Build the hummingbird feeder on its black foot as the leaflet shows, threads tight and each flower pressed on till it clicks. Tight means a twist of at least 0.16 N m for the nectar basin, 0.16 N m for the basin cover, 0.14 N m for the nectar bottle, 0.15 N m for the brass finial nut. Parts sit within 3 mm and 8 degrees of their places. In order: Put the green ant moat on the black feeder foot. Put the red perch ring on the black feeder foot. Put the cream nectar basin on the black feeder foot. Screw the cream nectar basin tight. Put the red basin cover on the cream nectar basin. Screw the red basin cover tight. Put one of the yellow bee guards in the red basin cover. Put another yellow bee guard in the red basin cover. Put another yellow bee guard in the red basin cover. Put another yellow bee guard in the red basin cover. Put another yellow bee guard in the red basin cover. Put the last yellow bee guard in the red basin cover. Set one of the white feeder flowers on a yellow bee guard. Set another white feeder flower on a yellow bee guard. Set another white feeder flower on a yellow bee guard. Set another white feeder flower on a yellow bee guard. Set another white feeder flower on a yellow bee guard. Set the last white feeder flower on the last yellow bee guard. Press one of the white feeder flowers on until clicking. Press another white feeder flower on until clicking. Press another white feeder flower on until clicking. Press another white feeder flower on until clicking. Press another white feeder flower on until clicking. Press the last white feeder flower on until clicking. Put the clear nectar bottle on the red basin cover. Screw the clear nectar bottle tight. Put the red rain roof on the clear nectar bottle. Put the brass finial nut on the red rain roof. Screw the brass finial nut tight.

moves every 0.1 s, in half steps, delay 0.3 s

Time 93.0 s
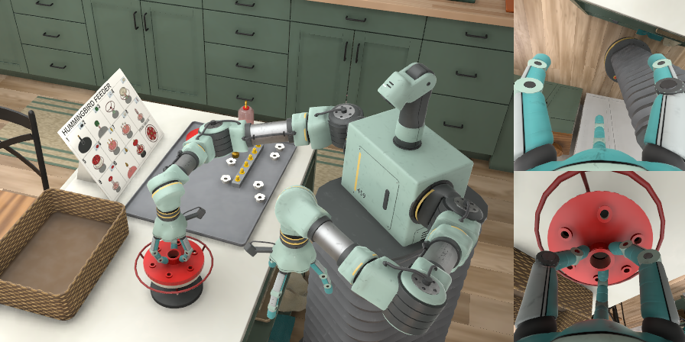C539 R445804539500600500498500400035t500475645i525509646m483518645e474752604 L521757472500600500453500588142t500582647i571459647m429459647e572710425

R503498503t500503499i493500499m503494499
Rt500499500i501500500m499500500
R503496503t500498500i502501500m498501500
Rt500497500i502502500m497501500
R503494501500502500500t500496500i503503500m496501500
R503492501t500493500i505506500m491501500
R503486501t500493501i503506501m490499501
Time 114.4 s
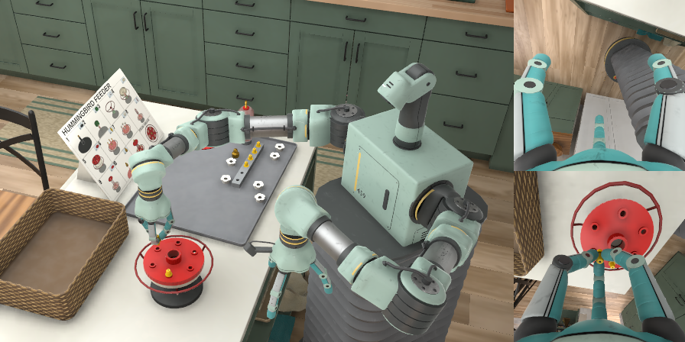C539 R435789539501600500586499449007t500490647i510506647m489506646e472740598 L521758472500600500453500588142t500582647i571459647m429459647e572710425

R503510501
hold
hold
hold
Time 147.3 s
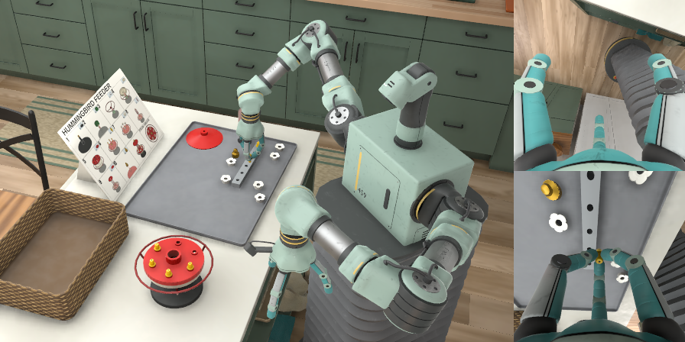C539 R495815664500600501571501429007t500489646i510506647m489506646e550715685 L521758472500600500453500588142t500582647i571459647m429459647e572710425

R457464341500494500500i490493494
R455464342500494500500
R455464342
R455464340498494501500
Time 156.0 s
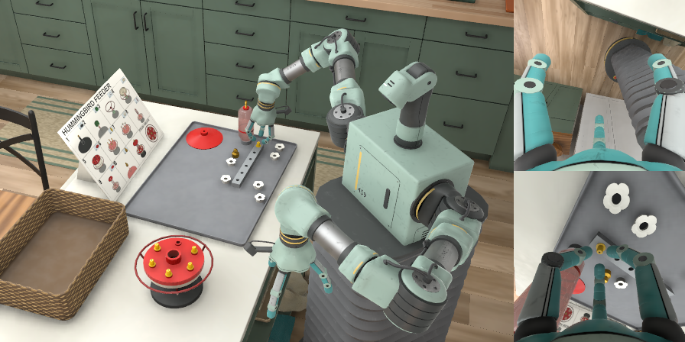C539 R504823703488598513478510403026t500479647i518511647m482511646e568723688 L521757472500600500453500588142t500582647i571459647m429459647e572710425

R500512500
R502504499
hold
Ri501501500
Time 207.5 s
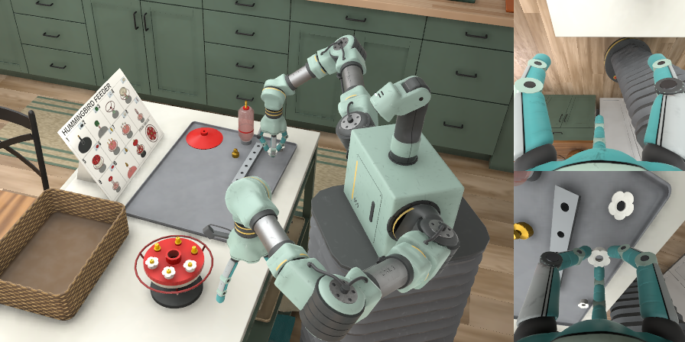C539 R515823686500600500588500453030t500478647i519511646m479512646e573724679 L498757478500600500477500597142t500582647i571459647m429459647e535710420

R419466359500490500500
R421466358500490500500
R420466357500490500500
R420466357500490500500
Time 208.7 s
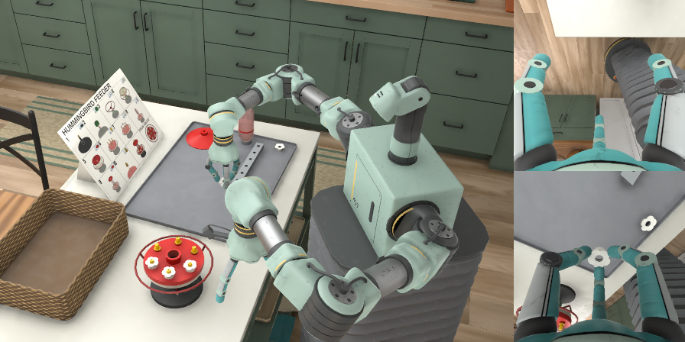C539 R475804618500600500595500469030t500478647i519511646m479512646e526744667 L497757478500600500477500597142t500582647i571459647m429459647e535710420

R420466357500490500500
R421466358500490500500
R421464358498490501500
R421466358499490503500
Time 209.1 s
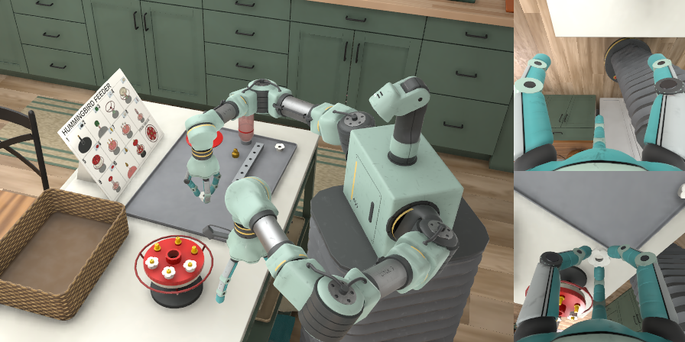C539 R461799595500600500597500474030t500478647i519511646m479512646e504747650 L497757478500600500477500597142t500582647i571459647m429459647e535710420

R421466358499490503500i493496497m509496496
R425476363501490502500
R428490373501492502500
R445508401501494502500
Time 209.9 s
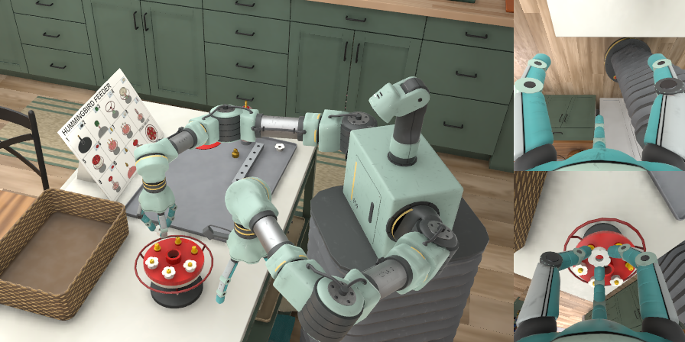C539 R435792551501600500599499485030t500478647i520511646m480512646e481741604 L497758478500600500477500597142t500582647i571459647m429459647e535710420

hold
hold
hold
R503504503499500503500
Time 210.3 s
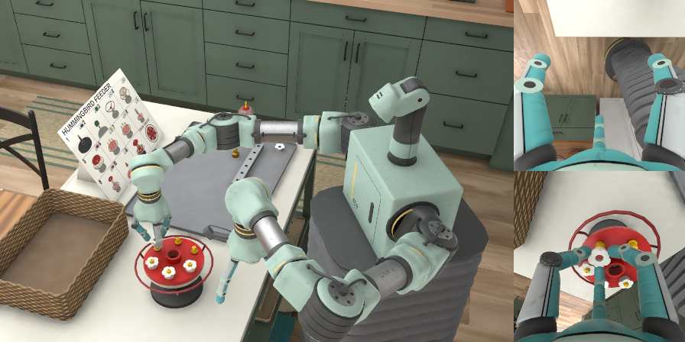C539 R433796547500600500599500486030t500478647i520511646m480512646e480743600 L498757478500600500477500597142t500582647i571459647m429459647e535710420

R506510504499500504500
R506516504
R503518503
R503520501
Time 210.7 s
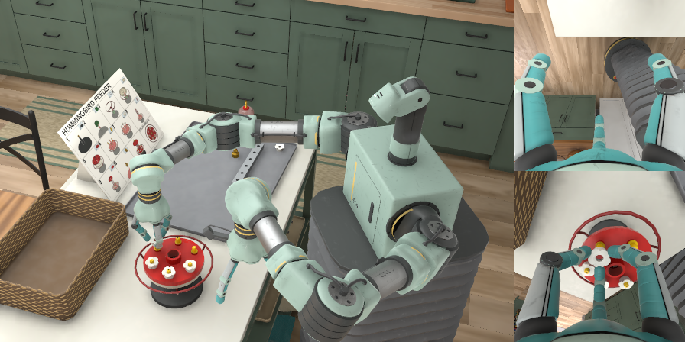C539 R433796547500600500599500486030t500478647i520511646m480512646e480743600 L498758478500600500477500597142t500582647i571459647m429459647e535710420

R503522501
R503520501
R503516501
R503510501
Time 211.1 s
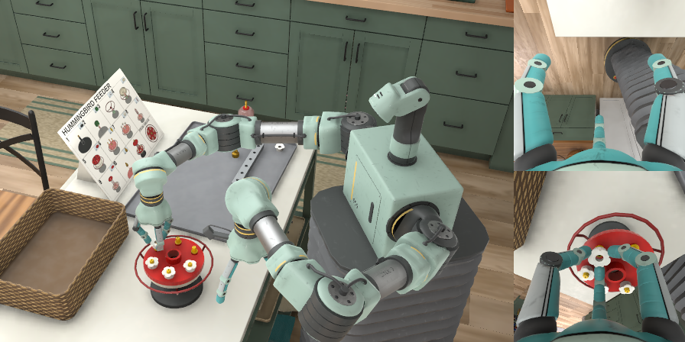C539 R433800548498600500599502486030t500478647i520511646m480512646e481746601 L498757478500600500477500597142t500582647i571459647m429459647e535710420

hold
hold
hold
hold
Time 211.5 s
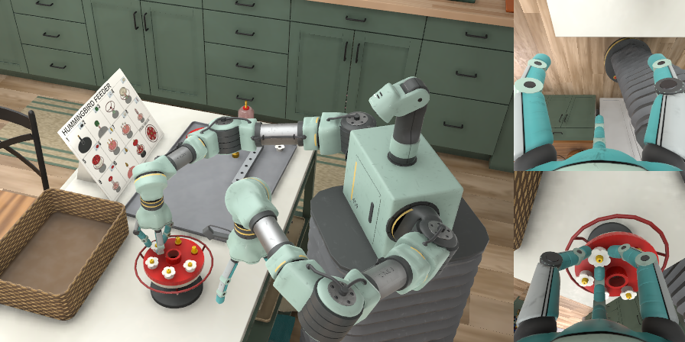C539 R433803548498600500599502486030t500478647i520511646m480512646e481748601 L498758478500600500477500597142t500582647i571459647m429459647e535710420

hold
hold
R503498503
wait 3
Rt500505498i494497498m506497498
R503496501t500502499i498499499m502499499
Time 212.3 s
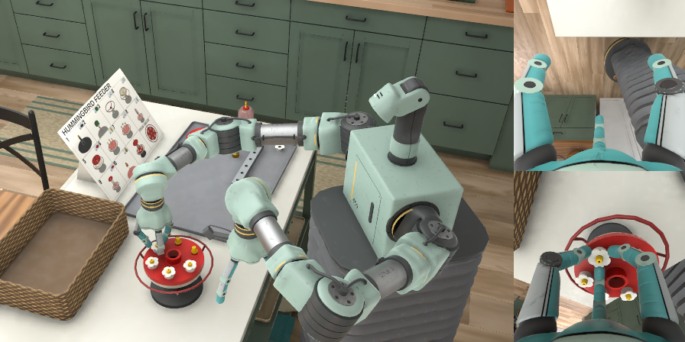C539 R433803548498600500599502486031t500477647i520512646m479512646e481748602 L498758478500600500477500597142t500582647i571459647m429459647e535710420

Rt500499500i501500500m499500500
R503492501t500498500i502501500m498501500
R503480501t500497500i503502500m497502500
R506464506t500496500i504502500m497502500
R519444529500502500500t500494500i505503500m496503500
R536434557t500495500m497502500e510474562
R555452593500506500500
R571478619500506500500
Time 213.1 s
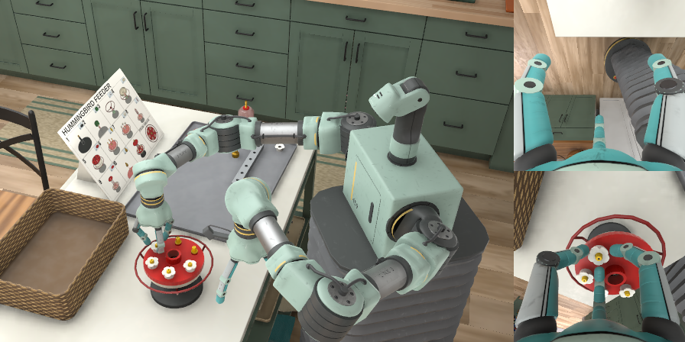C539 R434800549498600500599502486038t500473647i524513646m476514646e481746602 L497758478500600500477500597142t500582647i571459647m429459647e535710420

R580506637499508498500
R583520640499508498500
R583526640499510498500
R582528638499510498500
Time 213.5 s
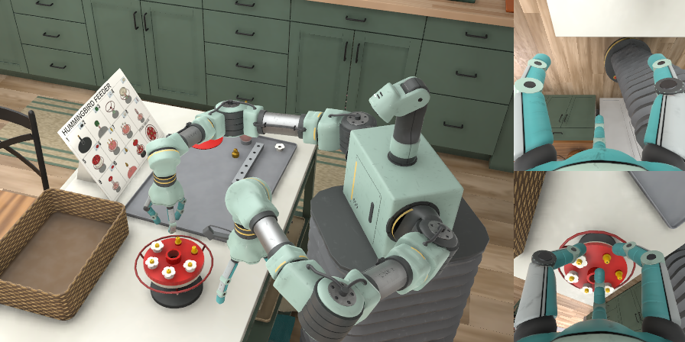C539 R442793563498600500599502483045t500469647i527515646m474516646e484744617 L498757478500600500477500597142t500582647i571459647m429459647e535710420

R582526638501510497500
R583526640501508497500
R582526638501508497500
R583528640499508498500
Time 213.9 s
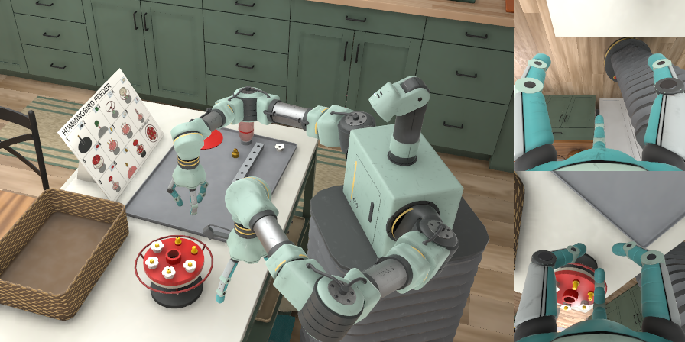C539 R455798586498600499597502478045t500469647i527515646m474516646e496747640 L497757478500600500477500597142t500582647i571459647m429459647e535710420

R582528638500510500500
R582526638500510500500
R582526638502508499500
R582526638502508499500
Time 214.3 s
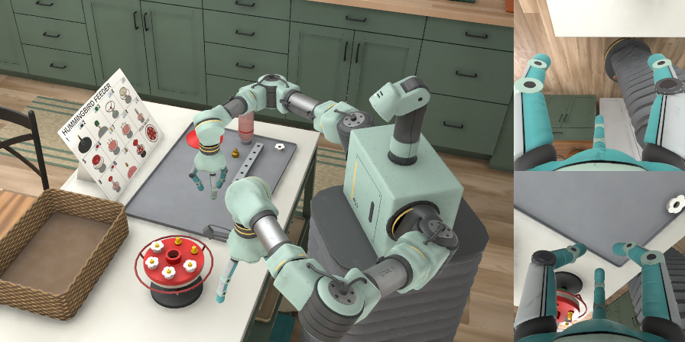C539 R468803610499600499596501473045t500469647i527515646m474516646e515747660 L498757478500600500477500597142t500582647i571459647m429459647e535710420

R582526638502508499500
R582526638500510500500
R582526638500510500500
R582526638499510498500
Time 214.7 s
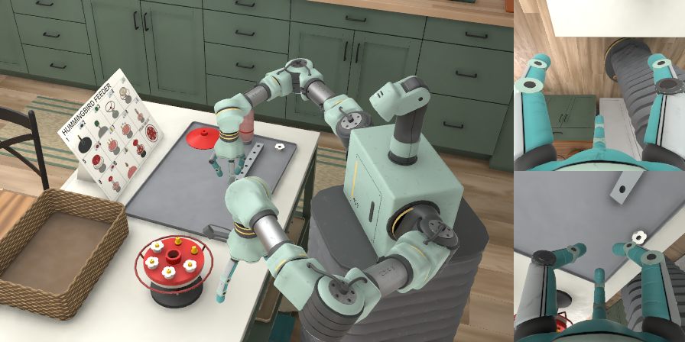C539 R482808633499600500595501468045t500469647i527515646m474516646e536741673 L498757478500600500477500597142t500582647i571459647m429459647e535710420

R582526638500508500500
R582526638500508500500e579460506
R583526640502508499500
R582526638502510499500
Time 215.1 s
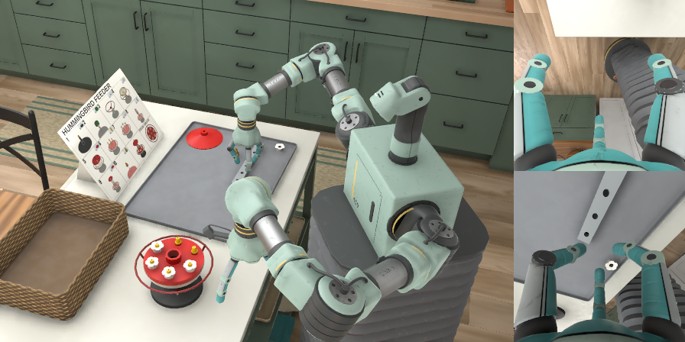C539 R495813655500600500593500463045t500469647i527515646m474516646e555730678 L498757478500600500477500597142t500582647i571459647m429459647e535710420

R585526639502510499500
R582526638500510500500
R579524631500508500500e528502501
R572524621502508499500e520512501
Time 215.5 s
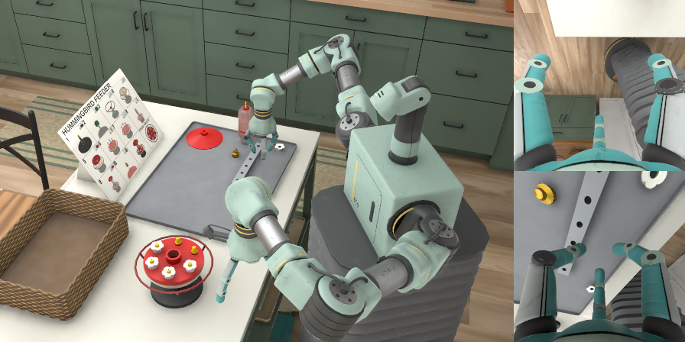C539 R508818678500600500591500459045t500469647i527515646m474516646e568723679 L498757478500600500477500597142t500582647i571459647m429459647e535710420

R554526589
R535524555
R517518524
R507508508
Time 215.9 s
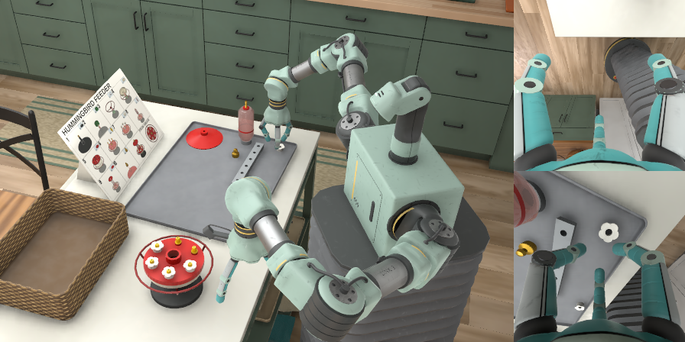C539 R521823700500600499589499454045t500469647i527515646m474516646e574722679 L498757478500600500477500597142t500582647i571459647m429459647e535710420

hold
hold
hold
hold
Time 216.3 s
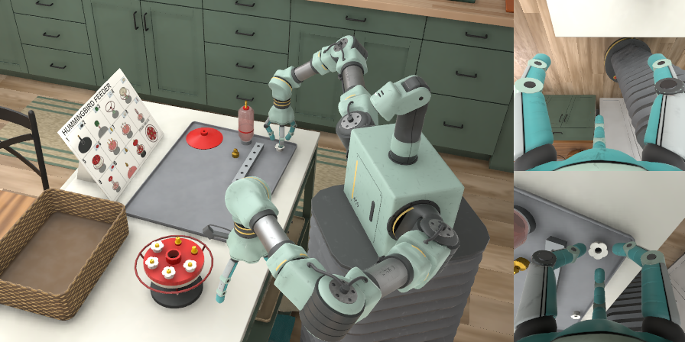C539 R524826705501600500589500453045t500469647i527515646m474516646e574725679 L497758478500600500477500597142t500582647i571459647m429459647e535710420

hold
R501496497
R501496496
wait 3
R501502497
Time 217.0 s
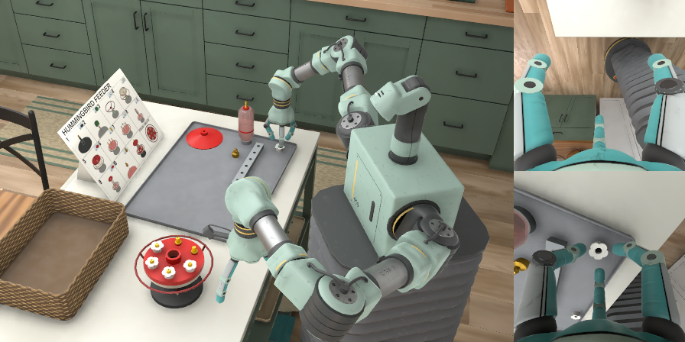C539 R523826705501600500589500454045t500469647i527515646m474516646e574725679 L497757478500600500477500597142t500582647i571459647m429459647e535710420

R501508497
R501520497
R501528497
R501528497
R501522497
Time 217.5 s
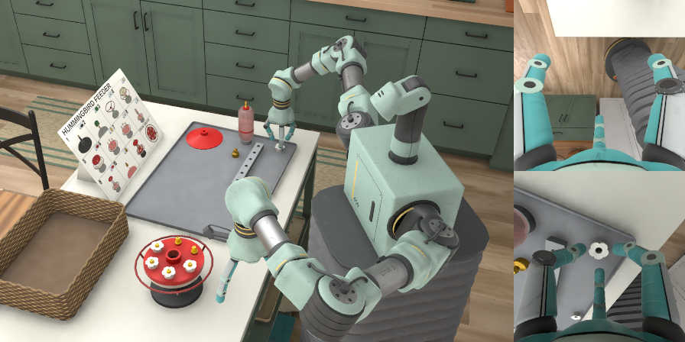C539 R523827705501600500589500454045t500469647i527515646m474516646e573725679 L498757478500600500477500597142t500582647i571459647m429459647e535710420

hold
R502502499501500502500
hold
R504496499
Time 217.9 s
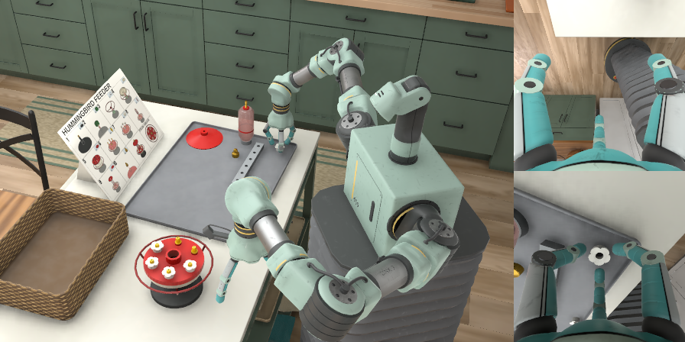C539 R523831704501600500589500453045t500469647i527515646m474516646e571727679 L497757478500600500477500597142t500582647i571459647m429459647e535710420

hold
hold
Rt500505500i496498500m503498500
hold
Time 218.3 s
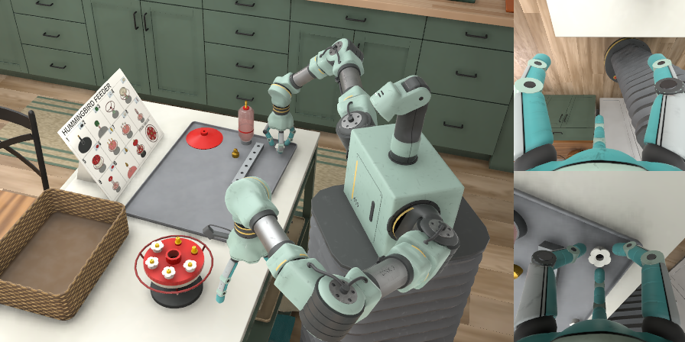C539 R523832704500600500589500453045t500469647i527515646m474516646e571727679 L498757478500600500477500597142t500582647i571459647m429459647e535710420

Rt500505500i496498500m503498500
Rt500505500i496498500m504498500
Rt500505500i496498500m504498500
Rt500505500i496498500m503498500
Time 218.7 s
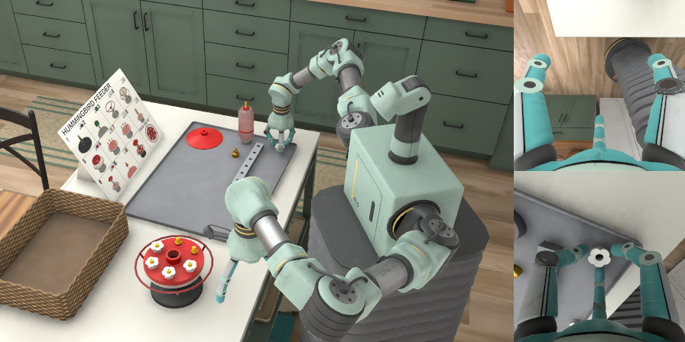C539 R523832704500600500589500453039t500474647i524514646m476514646e571727679 L497757478500600500477500597142t500582647i571459647m429459647e535710420

Rt500505500i496498500m504497500
Rt500503499i496498499m503498499
Rt500505497i492495496m508495496
Rt500506497m509495496
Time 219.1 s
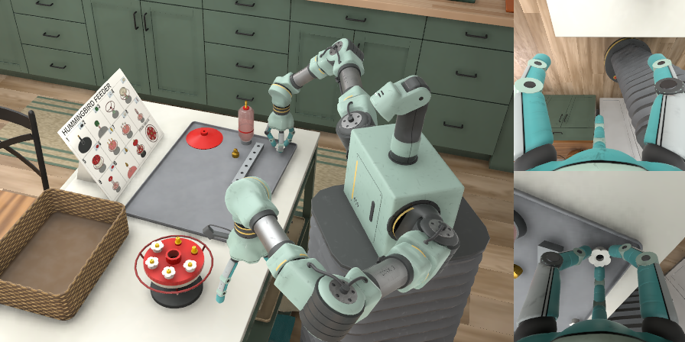C539 R523832704500600500589500453031t500478647i521512647m478513647e571727679 L498757478500600500477500597142t500582647i571459647m429459647e535710420

R501490497m508496496
R501474496
R493458475500496500500
R480448439500486500500
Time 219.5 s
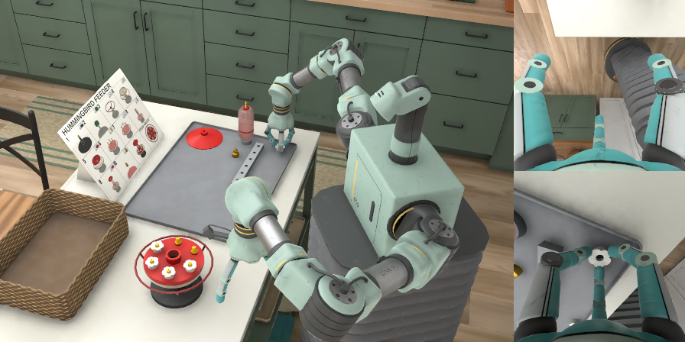C539 R523832704500600500589500453029t500479646i520511646m479512646e571727679 L497757478500600500477500597142t500582647i571459647m429459647e535710420

R461448399498474501500e508480497
R450452369500466500500
R442456353500462500500
R443460348500460500500
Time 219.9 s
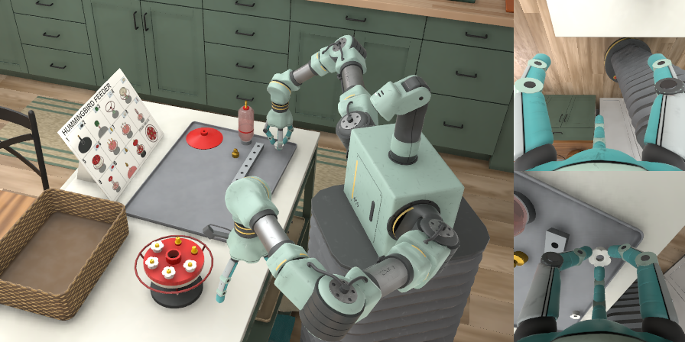C539 R521826699500600500590500457029t500479646i520511646m479512646e573724679 L498757478500600500477500597142t500582647i571459647m429459647e535710420

R442460347498458501500
R441462345498458501500
R441460345500458500500
R441462345500458500500
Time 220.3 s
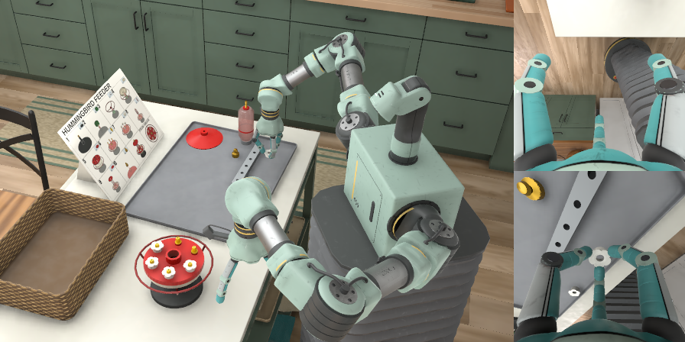C539 R511819676500600501597500477029t500479646i520511646m479512646e572721679 L497758478500600500477500597142t500582647i571459647m429459647e535710420

R441460345500458500500
R442462347498458501500
R442460347498458501500
R442460347500458500500
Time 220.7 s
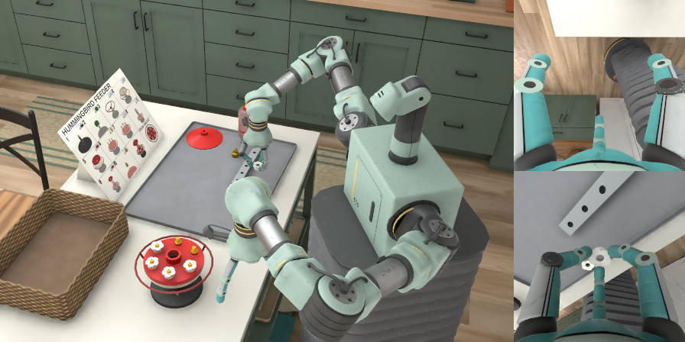C539 R501813651500600501600500502029t500479646i520511646m479512646e561725679 L498757478500600500477500597142t500582647i571459647m429459647e535710420

R441460345500458500500e357588446
R441460345500458500500e347576426
R441460345500458500500
R441460345500458500500
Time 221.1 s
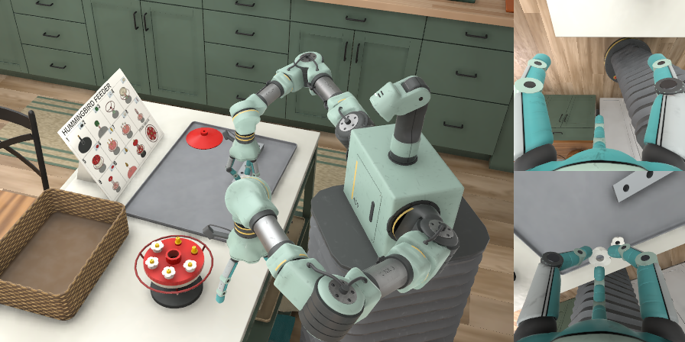C539 R491807626500600500597500526029t500479646i520511646m479512646e544737676 L497757478500600500477500597142t500582647i571459647m429459647e535710420

R441460345500458500500i492497497m508497498
R441460345500458500500
R441460345500458500500
R444460346500458500500
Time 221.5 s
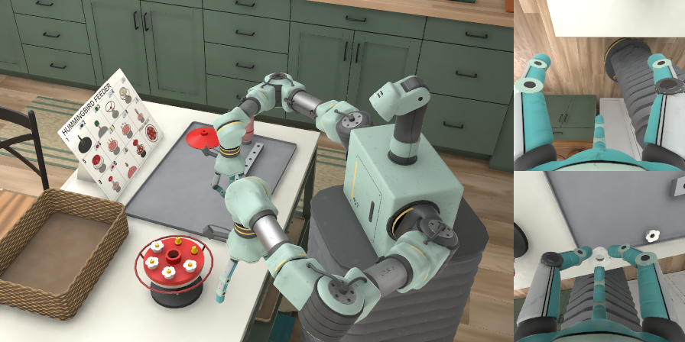C539 R481801600500600500588500548029t500479646i520511646m479512646e519748663 L497757478500600500477500597142t500582647i571459647m429459647e535710420

R442460347501458502500
R442460347499460503500
R444470352499462503500
R450486363498464501500
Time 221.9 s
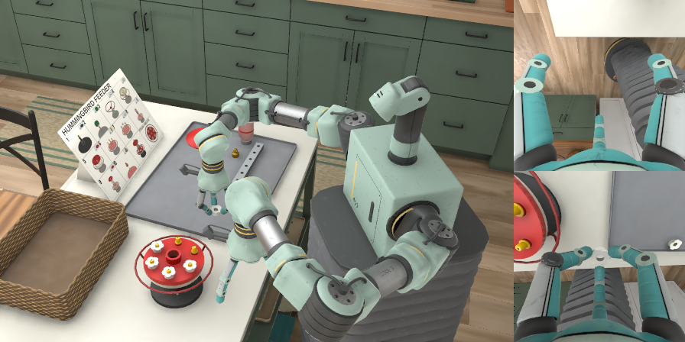C539 R471795575501600500574499567029t500479646i520512646m479513647e498748642 L497758478500600500477500597142t500582647i571459647m429459647e535710420

R461506393500472500500
R478526434
R492530471m509497496
R500522494
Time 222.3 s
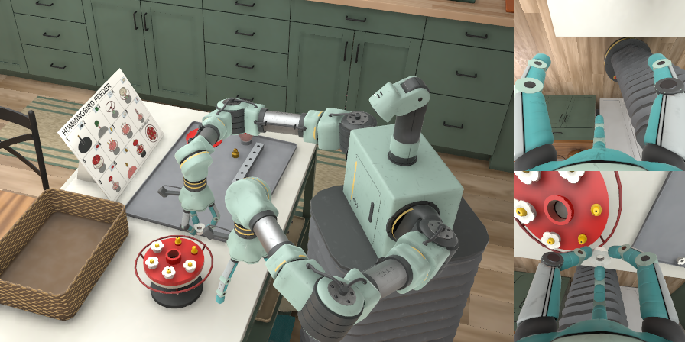C539 R461791551500600500558500582029t500479646i520512646m479513647e485744619 L497758478500600500477500597142t500582647i571459647m429459647e535710420

hold
hold
hold
hold
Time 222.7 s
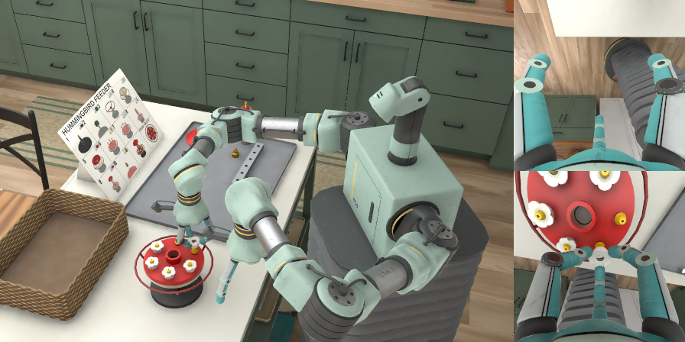C539 R459796545500600500554499584029t500480646i520512646m479513646e483745611 L498758478500600500477500597142t500582647i571459647m429459647e535710420

hold
hold
R501498504
hold
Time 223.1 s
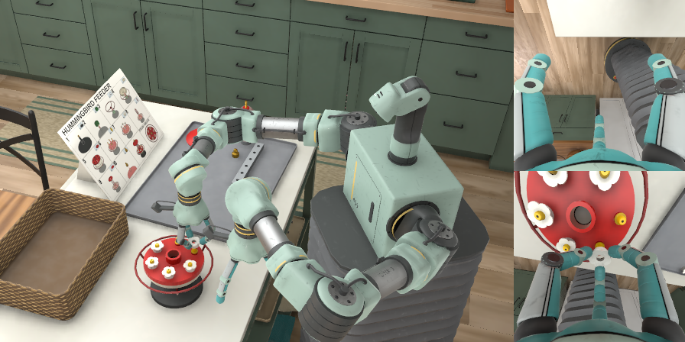C539 R459796545500600500554500584029t500480646i520512646m480513646e483745611 L498757478500600500477500597142t500582647i571459647m429459647e535710420

hold
hold
hold
R501502497499500498500
R501506496500500494500
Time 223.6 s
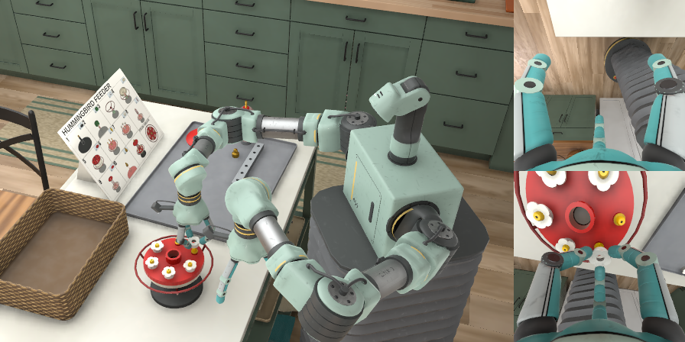C539 R459796545500600500554500584029t500480646i520512646m480513646e483745611 L498757478500600500477500597142t500582647i571459647m429459647e535710420

R501514496
R501518497500500494500
R504522499
R503522501
R503522501
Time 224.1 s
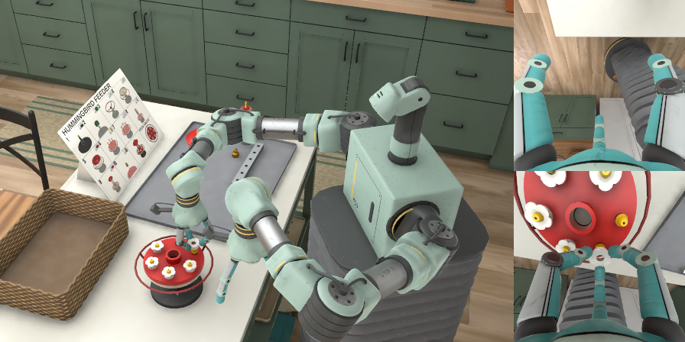C539 R459798545503600500554498584029t500480646i520512646m480513646e483746610 L498757478500600500477500597142t500582647i571459647m429459647e535710420

R503518501
R503512501
hold
hold
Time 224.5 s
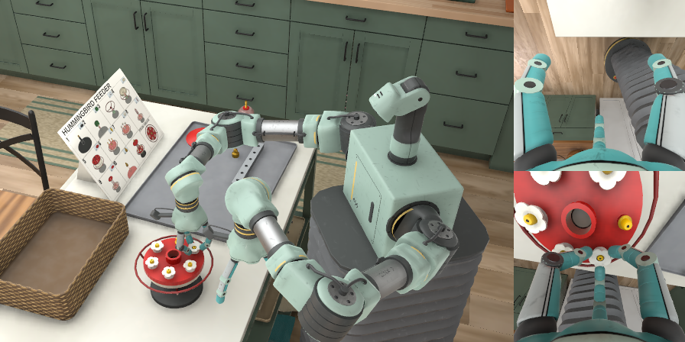C539 R459802545504600500554498584029t500480646i520512646m480513646e483749610 L498757478500600500477500597142t500582647i571459647m429459647e535710420

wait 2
R502496499t500502499i496498498m504498498
R502494499t500501500i499500500m501500500
Rt500498500i501501500m499501500
R503490501t500497500i502501500m498501500
